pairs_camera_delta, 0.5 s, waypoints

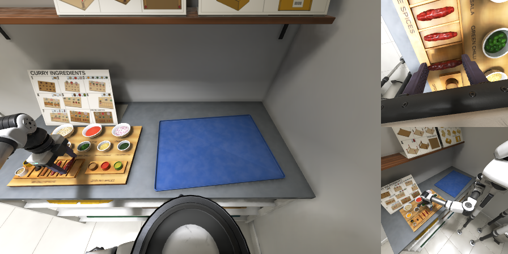R -504 148 562, 2 67 74, -3 -74 67, 64. Base. Head 0 48. Camera 592, 0 -67 -74

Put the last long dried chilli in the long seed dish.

position x=-5 y=+2 z=+0 rotation rx=+0.0 ry=-0.3 rz=+0.2 grip=-2 | base forward=+0 left=+0 turn_left=+0.0 | head pan=-1.1 tilt=-0.3
